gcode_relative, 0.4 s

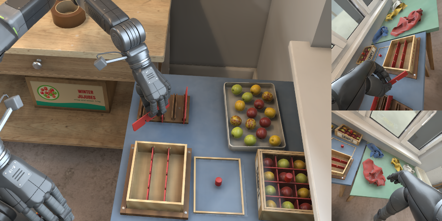R 429 -75 267, 0 0 -100, 100 -9 0, 96, tips 15 -12 123, 21 106 124, 4 106 125, -13 107 122, -28 104 102. L 473 350 108, 1 2 -100, -86 50 0, 0, tips 15 -40 124, 21 -55 123, 4 -54 121, -10 -40 66, -21 -39 60. Camera 801 -382 1034, -24 61 -76, 93 36 0

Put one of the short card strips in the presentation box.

T2 G91 G1 X22.1 Y-32.7 Z-0.2 A0.5 B-0.1 C-15.6 S0.0
